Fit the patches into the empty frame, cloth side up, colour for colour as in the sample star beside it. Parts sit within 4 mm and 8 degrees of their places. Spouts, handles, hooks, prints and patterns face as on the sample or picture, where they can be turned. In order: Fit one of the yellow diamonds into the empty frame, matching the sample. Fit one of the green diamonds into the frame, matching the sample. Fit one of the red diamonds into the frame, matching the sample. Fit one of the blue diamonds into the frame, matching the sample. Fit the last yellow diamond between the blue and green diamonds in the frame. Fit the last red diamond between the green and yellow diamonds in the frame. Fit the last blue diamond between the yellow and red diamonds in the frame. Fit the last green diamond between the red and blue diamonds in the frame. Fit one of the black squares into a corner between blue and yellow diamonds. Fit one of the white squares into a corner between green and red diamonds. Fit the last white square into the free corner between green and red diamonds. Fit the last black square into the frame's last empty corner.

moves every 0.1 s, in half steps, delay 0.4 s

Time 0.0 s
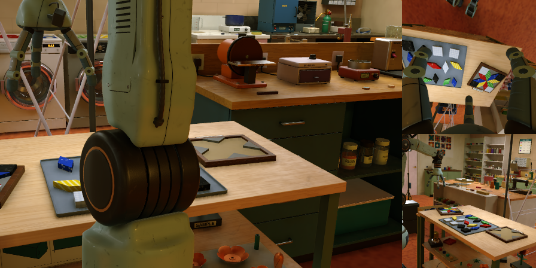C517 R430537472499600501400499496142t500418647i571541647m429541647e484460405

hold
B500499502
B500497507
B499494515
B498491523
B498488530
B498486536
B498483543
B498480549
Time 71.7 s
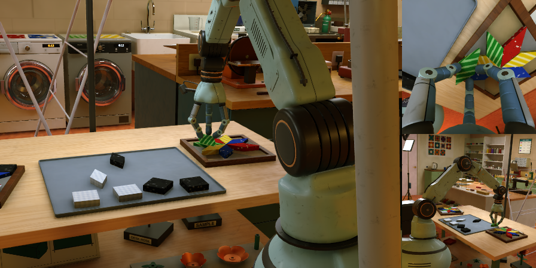C517 R514592578499600500585501553029t500475646i518512645m482512645e524486503

R514508503
R502504501
hold
hold
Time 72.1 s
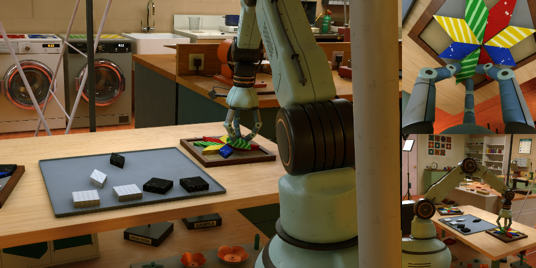C517 R535596584500600500574500568029t500475646i518512645m482512645e534489508

hold
R498502499500498500500
R498504499500496500500
R499508502
R499510504
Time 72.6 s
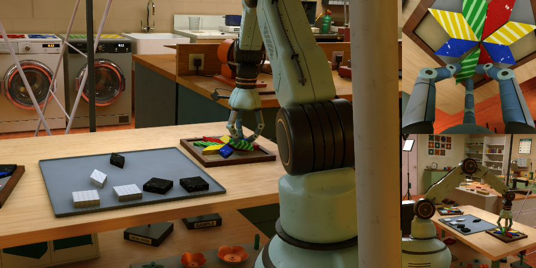C517 R535596584500600500574500568029t500475646i518512645m482512645e535489509

R497508503
R494506504
R494506504
R496506505
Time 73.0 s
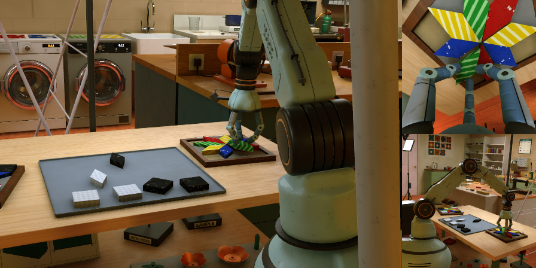C517 R535598584500600500572500569029t500475646i518512645m482512645e535490510

R499506504
R500506500
R500506500
R500506500
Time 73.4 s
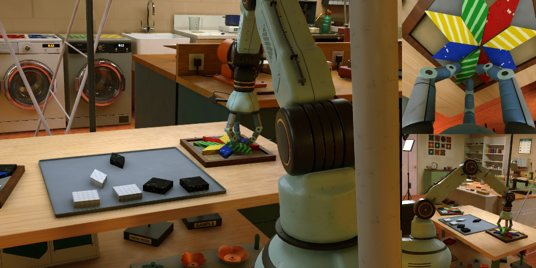C517 R534599585500600500572500569029t500475646i518512645m482512645e534491511

R501504498
hold
hold
hold
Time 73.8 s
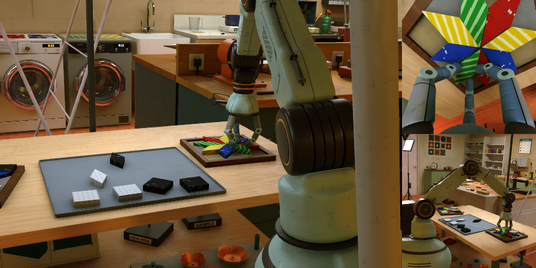C517 R534600585500600500572500569029t500475646i518512645m482512645e534492511

Ri498497499m501498499
Rt500501500i502499500m498500500
Rt500498500i506502501m494502501
Rt500496501i507503502m493503502
Ri506503501
hold
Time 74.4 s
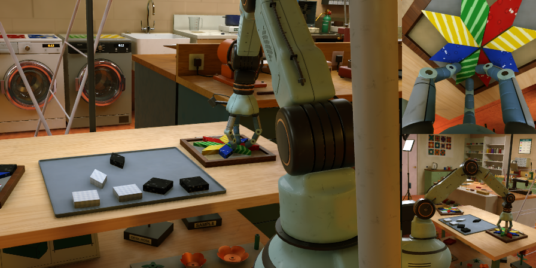C517 R534601585500600500572500569029t500475646i518512645m482512645e534492511

R500498500
R500494500
R497484497t500489500i509505500m490505500
R491476488i509505500
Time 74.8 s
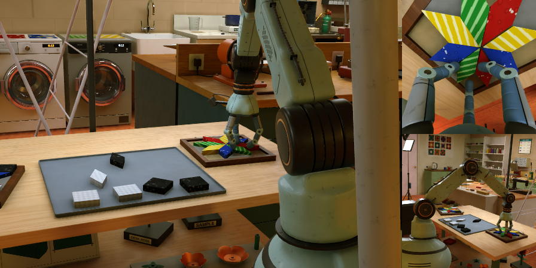C517 R534601585500600500572500569041t500471647i524514647m476514647e534492511

R474474467500504500500
R448472438500510500500
R425474409500514500500
R412480391500514500500
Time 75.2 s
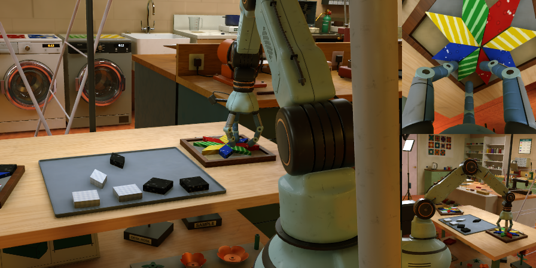C517 R534598584500600500572500569052t500465647i529517647m471517647e534491511

R405488382498516499500
R403496381498518499500
R405504382497518501500
R402512379497518501500
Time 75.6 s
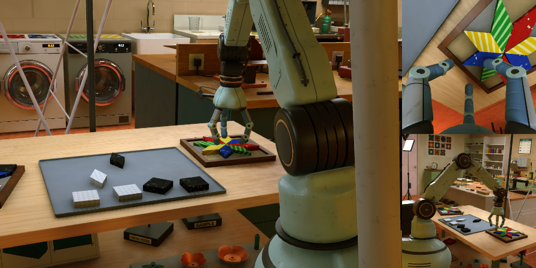C517 R519592566500600501578499562063t500460647i534520647m466520647e527479495

R404518384500516500500
R404524384500516500500
R418526400497514501500
R436526423497512501500
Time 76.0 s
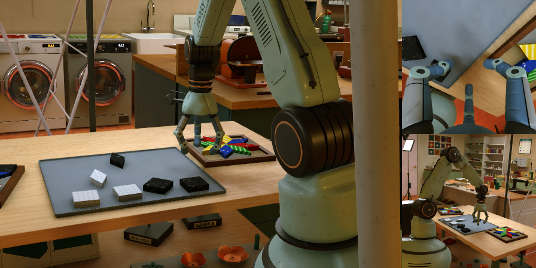C517 R500593543500600501585499553063t500460647i534520647m466520647e521473482

R458522451499508502500
R482514479
R496508494
hold
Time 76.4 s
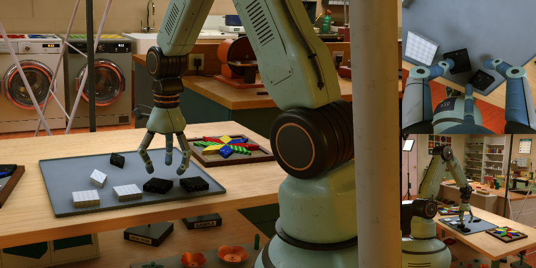C517 R481598519501600501590499543063t500460647i534520647m466520647e515471471

hold
hold
R501500504
R500502506
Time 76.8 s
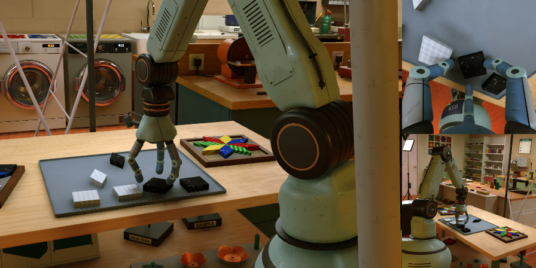C517 R477601515500600501591500541063t500460647i534520647m466520647e512472470

R500506506
R502508507
R501510504
R500510500
R501510498
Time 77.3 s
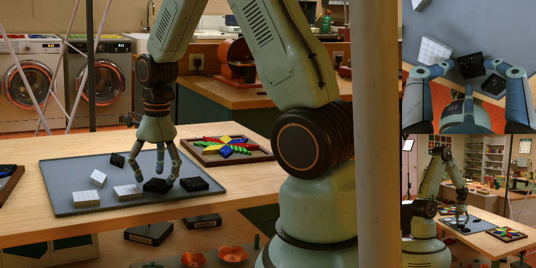C517 R477601515500600500591500541063t500460647i534520647m466520647e512472470

R500508500t500506500i495497500m506497500
Rt500512500i490494500m511494500
Rt500512500i490494500m511494500
Rt500502499i498498499m502498499
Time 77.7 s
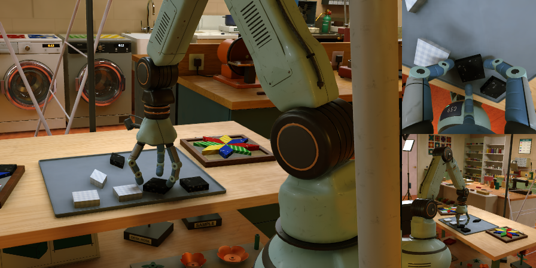C517 R478603516500600500591500541063t500460647i534520647m466520647e511473472

Rt500508498i491494497m510494497
Rt500507497i489494496m511494496
hold
Rt500507498
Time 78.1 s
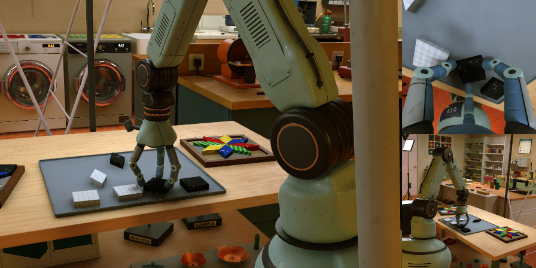C517 R477603516500600500591500541053t500466648i530518647m470517648e510474472

R500502500
R500496500
R500486500
R502470501500498500500
R505460504500494500500
R512456519500476500500
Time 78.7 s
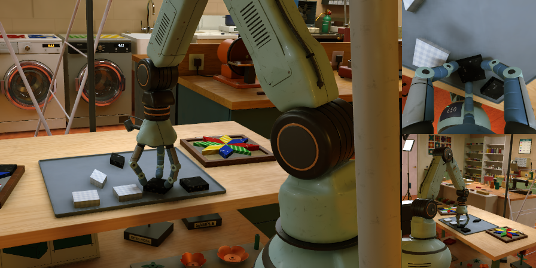C517 R478603516500600500591500541050t500469646i530517647m471517647e510474472

R525456537498456499500
R539468557498432499500
R550480574500412500500
R556490580499402502500
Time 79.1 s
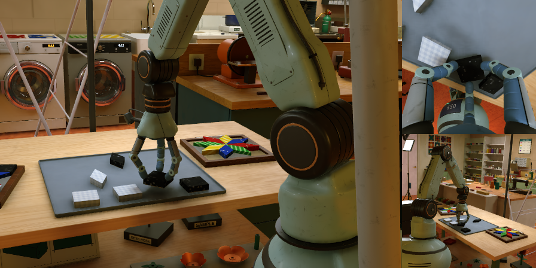C517 R478598517500600501590500543049t500468647i528517647m472518647e513471469

R558498581500398500500
R557500583500396500500
R555502582500398500500
R556506580500398500500
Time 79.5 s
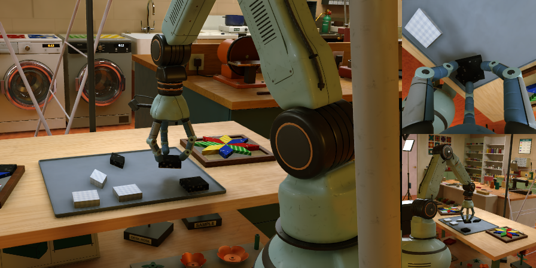C517 R487590530500600500553500585049t500468647i528517647m472518647e518471474

R557512583502398501500
R558516581502400501500
R553518577502404501500
R543518563500422500500
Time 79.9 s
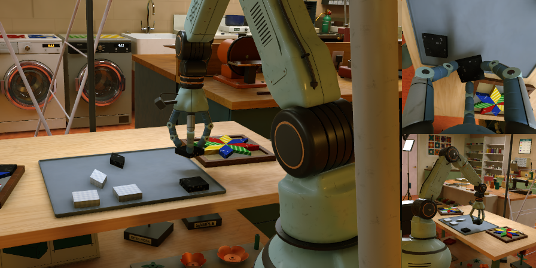C517 R498590546500600499488500599049t500468647i528517647m472518647e520474482

R529516543500446500500
R515512523503470499500
R505508508503488499500
hold
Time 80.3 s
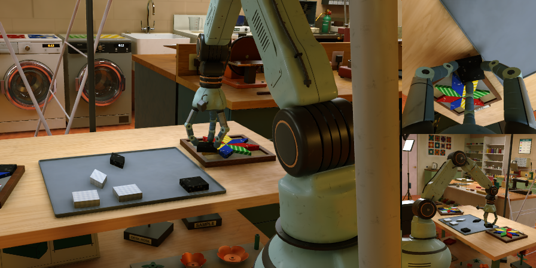C517 R511593564499600500424500564049t500468647i528517647m472518647e524480495

hold
R500500500500500500500
hold
hold
